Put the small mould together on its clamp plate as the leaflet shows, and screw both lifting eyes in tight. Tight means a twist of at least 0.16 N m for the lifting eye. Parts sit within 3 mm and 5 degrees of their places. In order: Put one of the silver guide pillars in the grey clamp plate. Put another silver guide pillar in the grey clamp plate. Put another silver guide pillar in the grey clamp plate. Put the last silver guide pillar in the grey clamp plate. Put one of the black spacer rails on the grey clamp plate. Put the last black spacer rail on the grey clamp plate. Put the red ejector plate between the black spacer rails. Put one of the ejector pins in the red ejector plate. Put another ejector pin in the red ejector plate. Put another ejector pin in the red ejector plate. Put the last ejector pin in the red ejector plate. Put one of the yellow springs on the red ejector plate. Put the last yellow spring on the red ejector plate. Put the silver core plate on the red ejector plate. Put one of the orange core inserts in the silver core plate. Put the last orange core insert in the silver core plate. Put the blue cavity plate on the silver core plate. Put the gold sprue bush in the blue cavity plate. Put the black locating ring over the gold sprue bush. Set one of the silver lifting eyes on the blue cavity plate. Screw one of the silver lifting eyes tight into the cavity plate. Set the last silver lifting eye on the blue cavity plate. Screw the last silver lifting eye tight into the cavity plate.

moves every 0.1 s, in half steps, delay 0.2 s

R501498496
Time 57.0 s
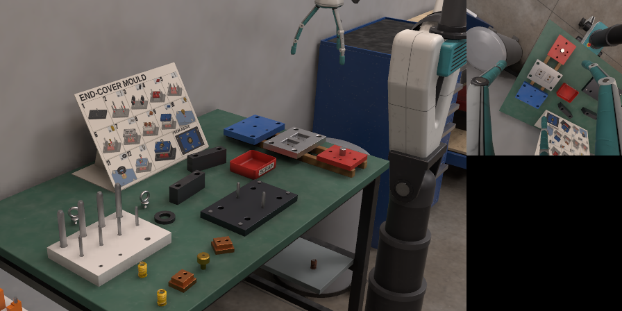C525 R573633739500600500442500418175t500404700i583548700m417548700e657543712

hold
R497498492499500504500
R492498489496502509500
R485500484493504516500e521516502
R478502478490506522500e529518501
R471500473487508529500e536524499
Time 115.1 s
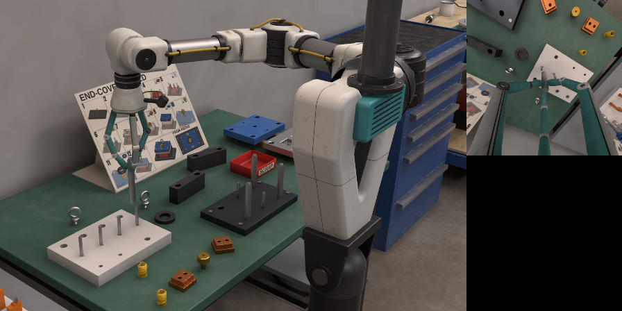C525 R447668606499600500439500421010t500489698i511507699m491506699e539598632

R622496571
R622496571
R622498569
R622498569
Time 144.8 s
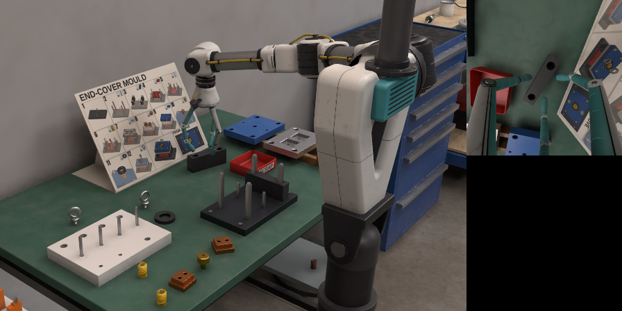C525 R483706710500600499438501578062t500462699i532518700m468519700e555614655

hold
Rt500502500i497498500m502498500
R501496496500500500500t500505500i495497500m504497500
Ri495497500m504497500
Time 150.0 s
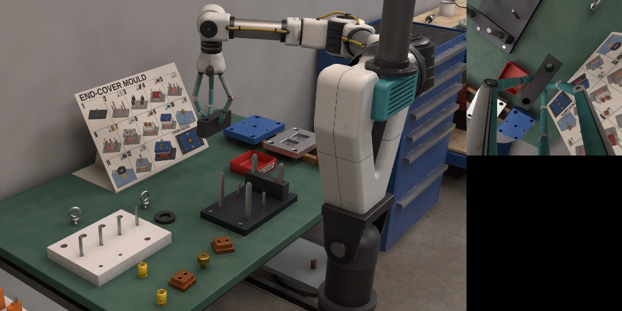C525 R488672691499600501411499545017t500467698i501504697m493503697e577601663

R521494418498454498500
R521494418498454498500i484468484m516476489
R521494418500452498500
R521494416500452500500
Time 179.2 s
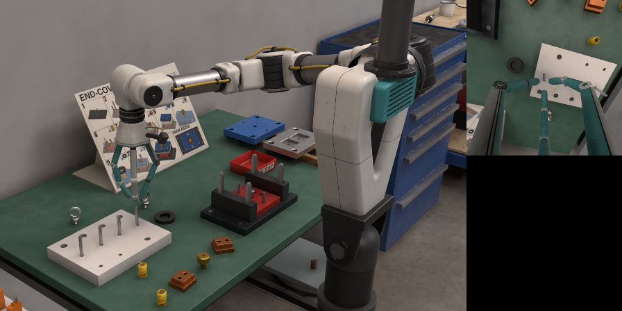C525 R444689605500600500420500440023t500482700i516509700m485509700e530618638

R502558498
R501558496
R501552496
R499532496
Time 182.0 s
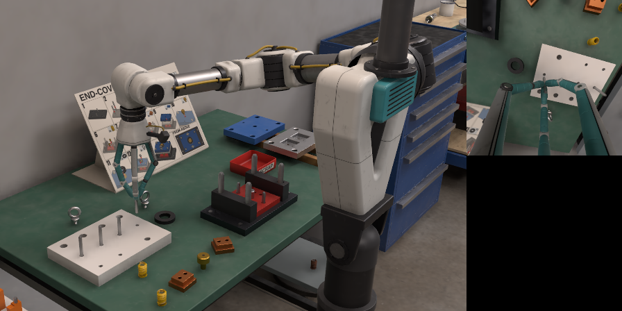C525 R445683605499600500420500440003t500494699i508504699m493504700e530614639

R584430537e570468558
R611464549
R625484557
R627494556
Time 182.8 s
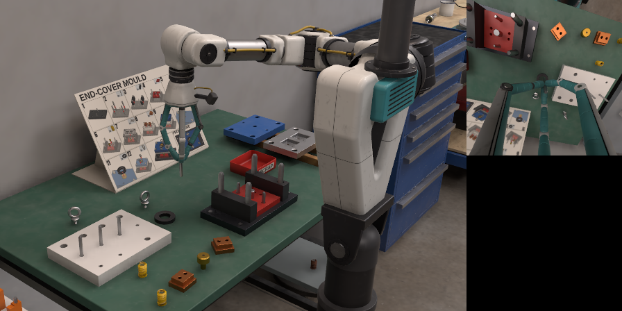C525 R477669620499600500420499440003t500494699i508504699m493504700e560609658

R627498556500500498500
R627498556e647478519
R627496556
R629496556
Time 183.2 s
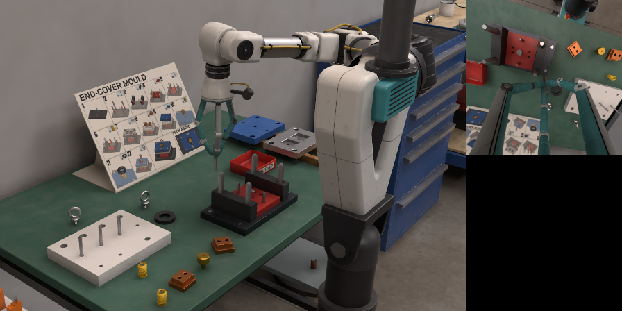C525 R498669630499600500420499440003t500494699i508504699m493504700e583607663

R626502554
R615524551
R597552542t500508497i487494495m513493494
R565586527
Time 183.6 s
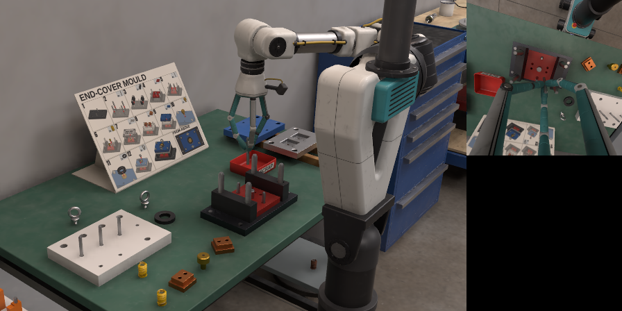C525 R519670640499600500420499440003t500494699i508504699m493504700e608603662

R534610513
R513610501
R503596497
R501560496
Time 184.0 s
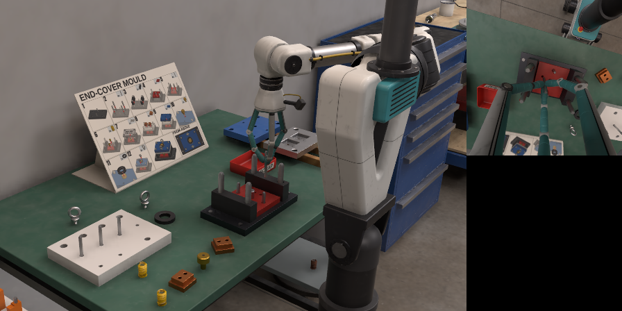C525 R527686644500600500420500440003t500494699i507505699m492504699e617606660

R501530496
hold
hold
hold
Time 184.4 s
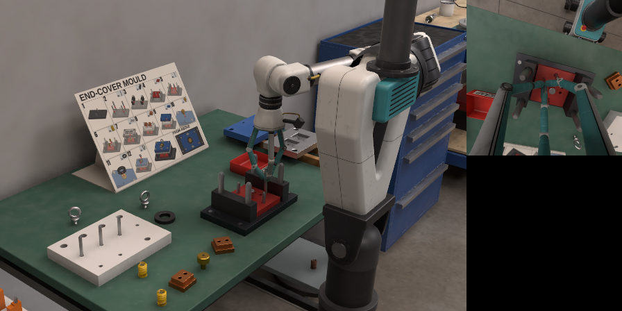C525 R527694644500600500420500439003t500494699i507505699m492504699e616609659

hold
R488500509
R477504517
R477504515
R485502507
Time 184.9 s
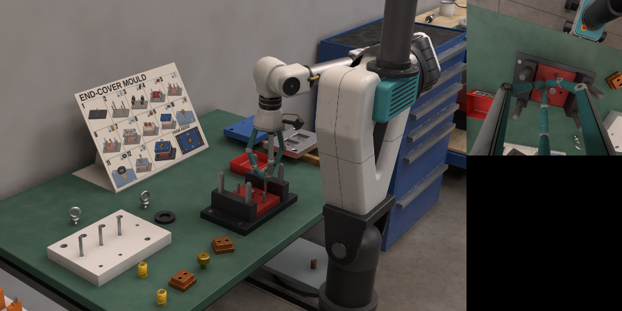C525 R526695645500600500420500440003t500494699i507505699m492504699e615610659

hold
hold
hold
hold
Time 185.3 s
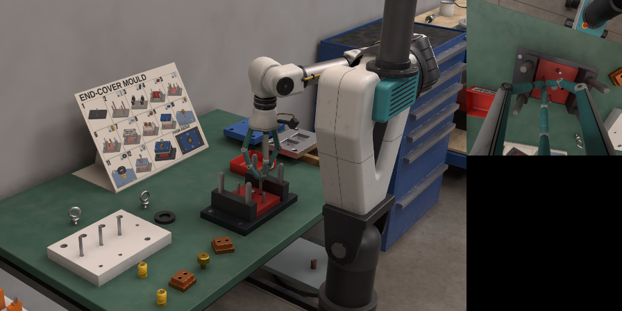C525 R524695647500600500420500440003t500494699i507505699m492504699e614610660

R500502498t500507498m514494494
R502506498
R502510498e502496500
R502510498
R499508496
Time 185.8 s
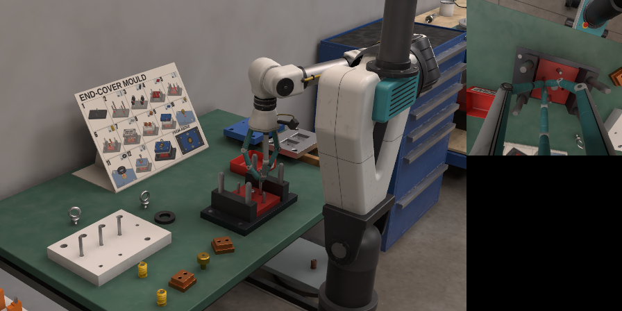C525 R524696647500600500420500440003t500494699i507504699m493504699e613611660

R499510496
R499510496
R501510496
R501506496
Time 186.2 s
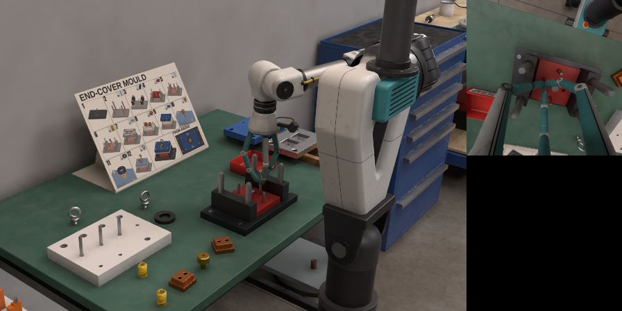C525 R524698647500600500420500440003t500494699i507504699m493504699e613611660

hold
R500500498
hold
hold
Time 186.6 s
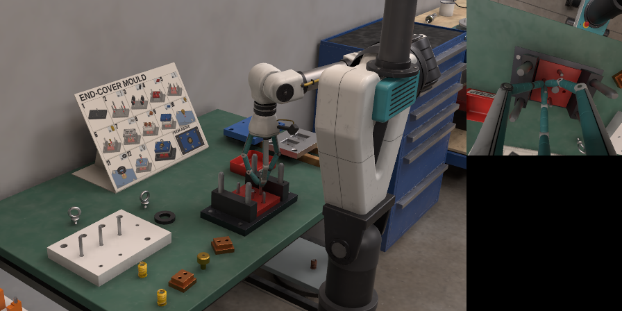C525 R524699647500600500420500440003t500494699i507504699m493504699e613611660

hold
Rt500504499i494497498m507497498
Rt500501500i500500501m500500501
Rt500499500i501501500m499500500
Rt500498500i501501500m499501500
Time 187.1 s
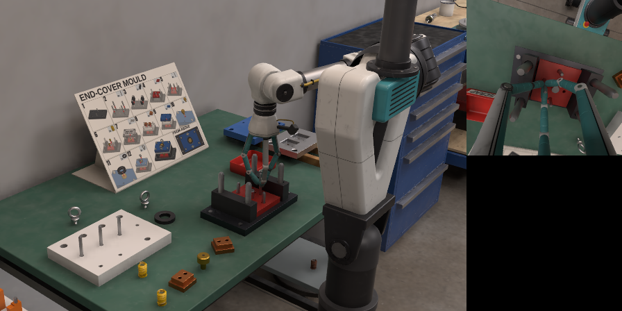C525 R524699647500600500420500440004t500493700i508505700m492505700e613611660

Rt500498500i502501499m499501499
Rt500497500m498501500
Rt500493500i505503500m495503500
Ri504502500
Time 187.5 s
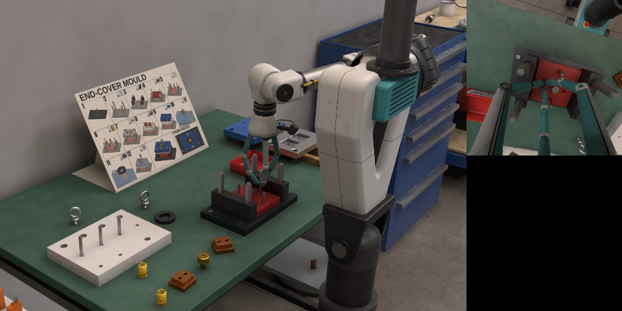C525 R524699647500600500420500440009t500490700i510506699m490506700e613611660

hold
hold
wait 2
R501470496
R499442496t500498500i502501500m498501500
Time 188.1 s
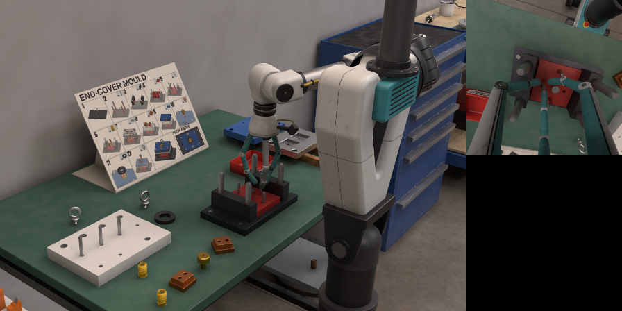C525 R524699647500600500420500440019t500484700i514508699m486508700e613611660

R494408493
R483392487t500498500
R454404469
R421432450
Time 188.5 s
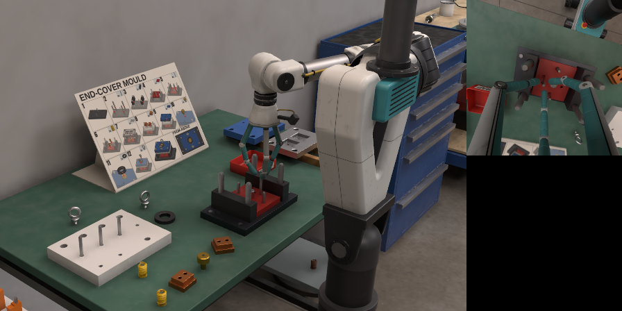C525 R523688646499600500420500440024t500482700i516509699m484509700e613608660

R398464434e386514514
R386484429
R384492427
R383496425
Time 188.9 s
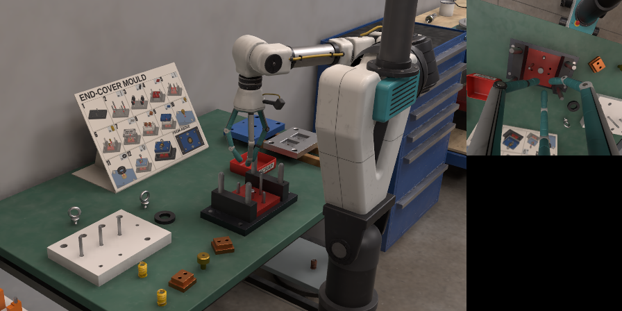C525 R508679637500600500420500440024t500482700i516509699m484509700e596609662

R381498426
R383498425
R383498425
R383496425e378506465
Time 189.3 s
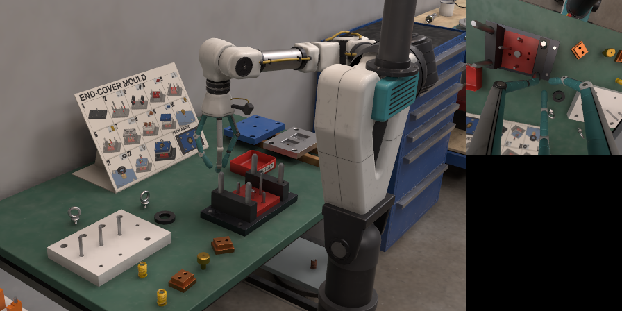C525 R489679626500600500420500439024t500482700i516509699m484509700e573613660

R383498425
R383498425
R383498425
R383496425
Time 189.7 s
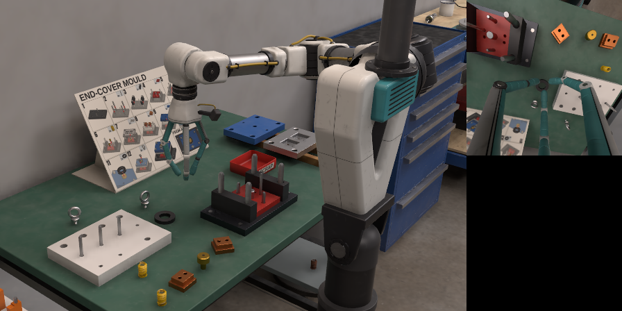C525 R469679614501600500420500440024t500482700i516509699m484509700e551614653

R383496425
R384500427
R389512430
R398528436
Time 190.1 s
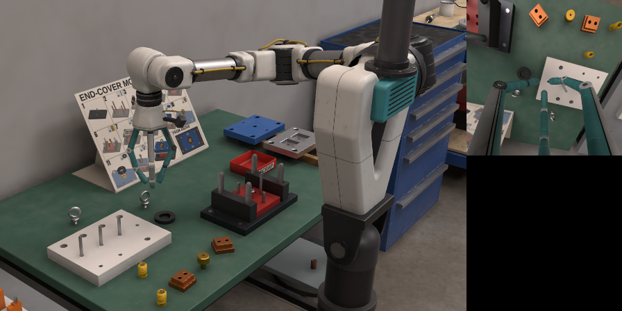C525 R450679602501600500420501440024t500482700i516509699m484509700e532614641

R428548452e444512439
R459560470
R483548487
hold
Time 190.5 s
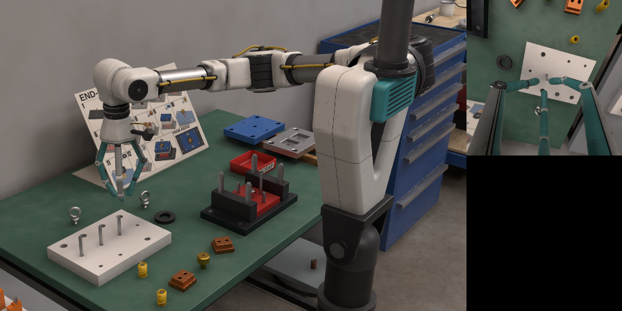C525 R436686593501600500420501440024t500482700i516509699m484509700e520616629

hold
hold
R501498496
hold
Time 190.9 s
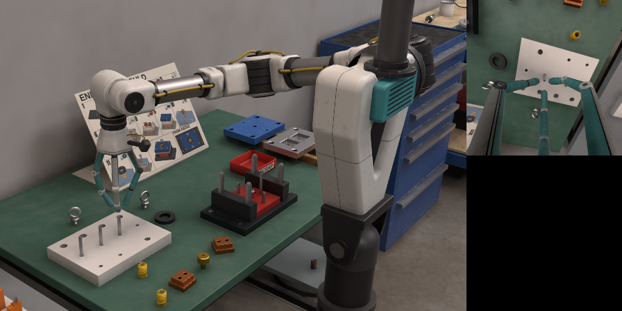C525 R435689593500600500420500439024t500482700i516509699m484509700e520617628

hold
R501516496
R499534496
R499552496500498500500
R499558496
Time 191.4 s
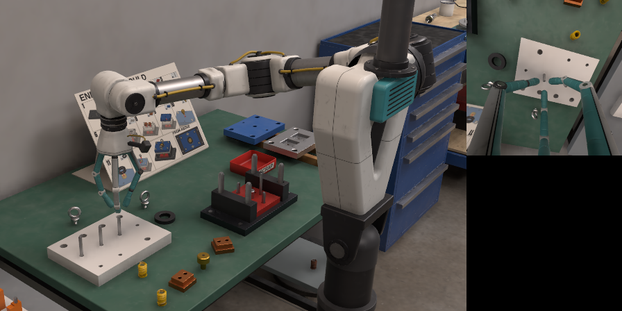C525 R435692593500600500420500440024t500482700i516509699m484509700e520619628

R502558498
R502552498
R502532498
hold
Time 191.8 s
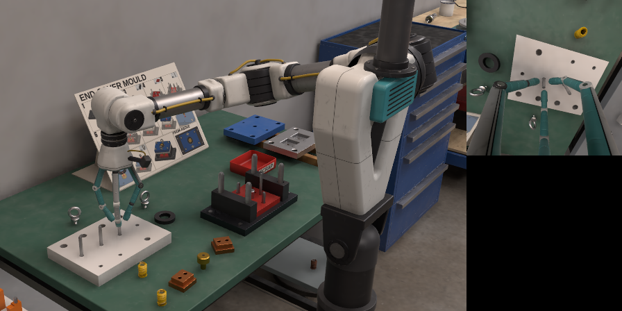C525 R435701593500600500421500439024t500482700i516509699m484509700e521623626

hold
Rt500504500i498499500m503498500
Rt500506500i496498500m505497500
Rt500506500m505497500
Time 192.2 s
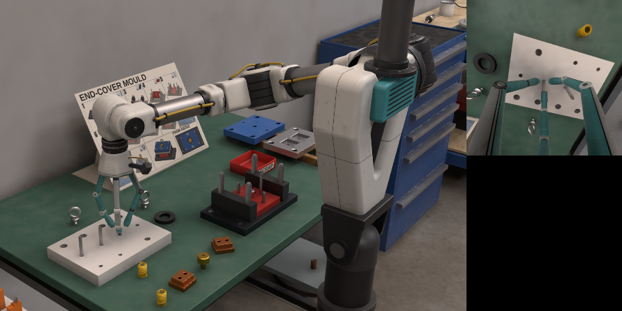C525 R435704593500600500421500439023t500483700i516509699m485509700e521624626

Rt500506500i496498500m505497500
Rt500506500i496498500m505497500
Rt500506500i496498500m505497500
Rt500506499i496498500m505497499
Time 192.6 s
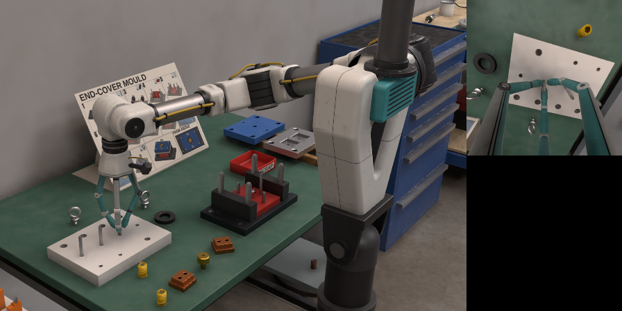C525 R435704593500600500421500439008t500491700i510506699m491505700e521624626

Rt500501499i496498500m501500499
Rt500505498i496497498m506496497
Rt500509497i491495496m511493495
Ri492495496
Rm510494496
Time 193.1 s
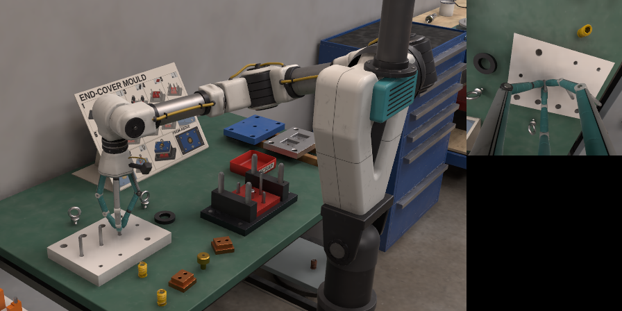C525 R435704593500600500421500439004t500493700i508505700m492504700e521624626

hold
R499498496
hold
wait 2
R499480496
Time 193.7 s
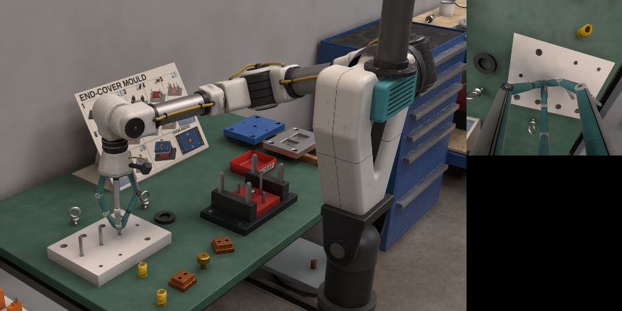C525 R435704593500600500421500439003t500493700i508505699m493504700e521624626

R499462496
R500444498
R502436498
R502414498t500507497e495456515
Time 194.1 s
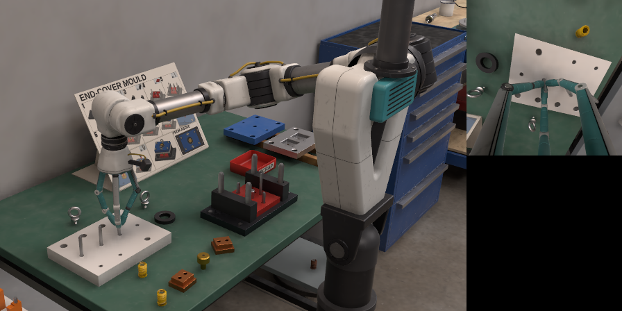C525 R435699593500600500421500439003t500494700i508505699m493504700e521623627

R502392498
R506374501i491496496
R516372507
R543396528
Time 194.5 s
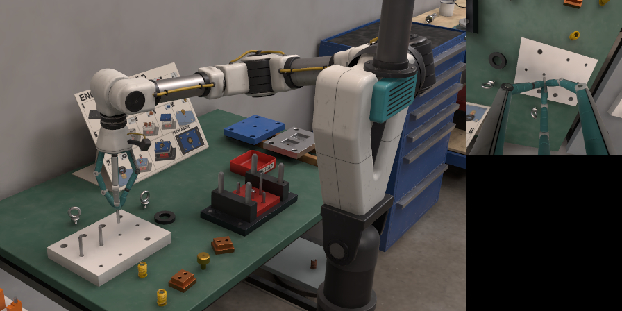C525 R435683593499600500421499439003t500494699i508505699m493504700e520615629

R572428550
R597462569e585490580
R609482577t500508497i491494496m511493495e600496583
R613492578t500509497i489493496m512492495
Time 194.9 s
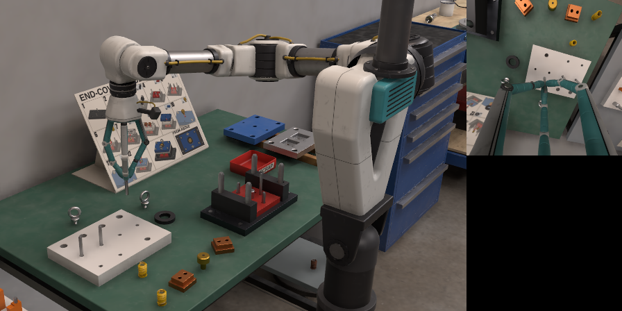C525 R445669600499600500421499439003t500494699i508505699m493504700e528610639

R613496576i488493495m514492494
R613498576t500508497i490494496m512493495
R613498578t500507498i492495497m510494496
R613498578
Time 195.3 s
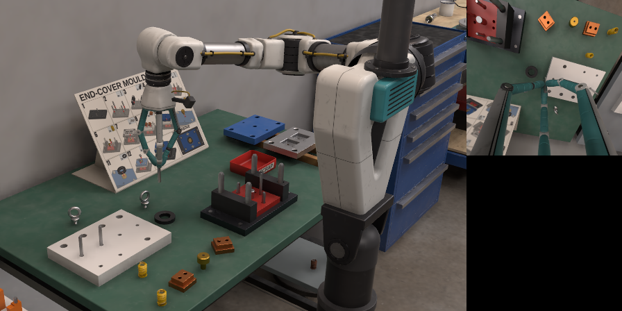C525 R463669613499600500421499439003t500494699i508505699m493504700e546610652

R613498578
R613498578
R613498578
R613498578e632480524
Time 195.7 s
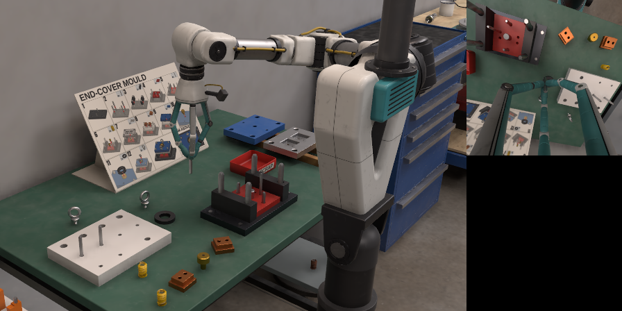C525 R482669627499600500421499439003t500494700i508505699m493504700e567610660

R613498576
R613496578
R611502576
R601524568
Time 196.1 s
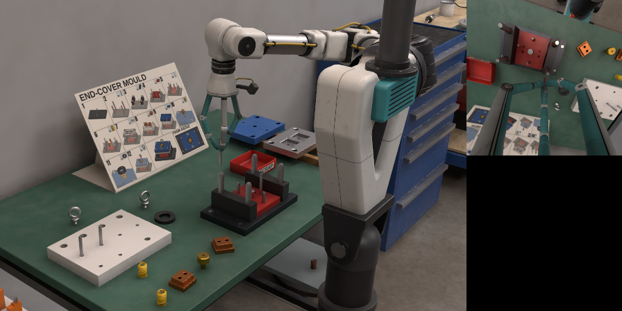C525 R501669640499600500421499439003t500494700i508505699m493504700e589607663

R586552557
R557588537
R529610518
R509610504
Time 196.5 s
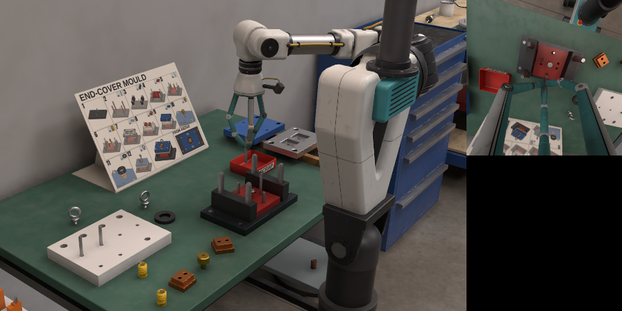C525 R515676651499600500421499439003t500494700i508505699m493504700e607606662

R502594498
R501560496i490495496m511494496
hold
hold
